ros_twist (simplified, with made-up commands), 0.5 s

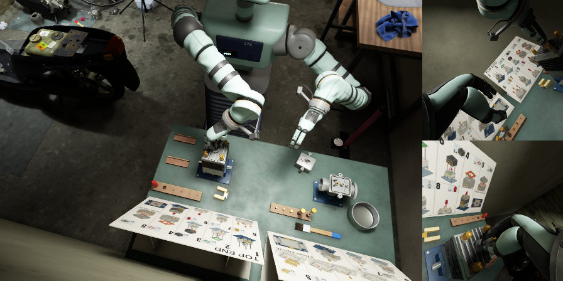R 566 10 217, 0 0 -100, 47 -88 0, 1, tips 13 31 104, 20 46 105, 5 43 105. L 508 260 242, 41 -13 -90, -86 26 -43, 37, tips 12 -14 105, 17 -64 105, 4 -64 106. Base. Camera 933 93 969, -45 -12 -89, -24 97 -1

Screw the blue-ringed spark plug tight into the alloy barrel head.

right_twist: {linear: {x: 0.000, y: -0.001, z: 0.001}, angular: {x: 0.00, y: 0.00, z: 0.00}}
right_gripper: {position: 0.006}
right_thumb: {thumb_x: -0.007, thumb_y: -0.038, thumb_z: 0.012}
right_index: {index_x: 0.004, index_y: 0.022, index_z: 0.007}
right_middle: {middle_x: 0.001, middle_y: 0.016, middle_z: 0.007}
left_twist: {linear: {x: 0.000, y: 0.000, z: 0.000}, angular: {x: 0.00, y: 0.00, z: 0.00}}
left_gripper: {position: 0.037}
left_thumb: {thumb_x: 0.000, thumb_y: 0.000, thumb_z: 0.000}
left_index: {index_x: 0.000, index_y: 0.000, index_z: 0.000}
left_middle: {middle_x: 0.000, middle_y: 0.000, middle_z: 0.000}
cmd_vel: {linear: {x: 0.000, y: 0.000}, angular: {z: 0.000}}
